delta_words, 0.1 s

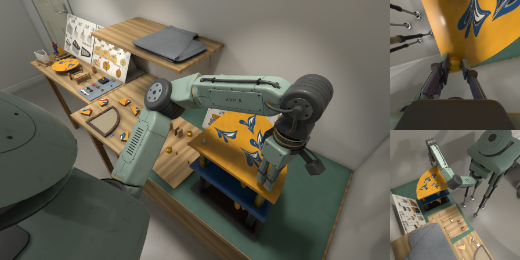R 191 468 293, 0 100 0, 82 0 57, 28. Base. Camera 1604, 0 71 70, 100 0 0

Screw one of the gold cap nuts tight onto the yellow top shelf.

R right 1 down 2 away 1 close 28 B500500500
